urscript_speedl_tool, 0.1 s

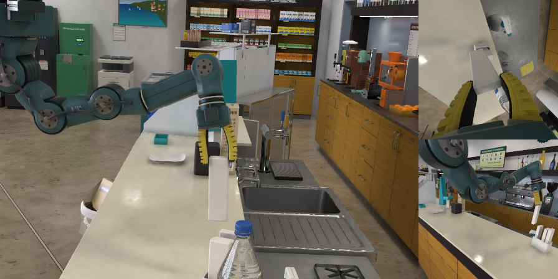R 42 347 1197, 17 94 -30, 97 -21 -9, 47. Base. Camera 679, 1 24 97, 100 -5 0

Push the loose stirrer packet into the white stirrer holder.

speedl(in_tool([-0.159, 0.098, 0.066, 0.15, -0.10, 0.46]), a=5)
rq_move(152)
set_base([0.000, 0.000, 0.00])
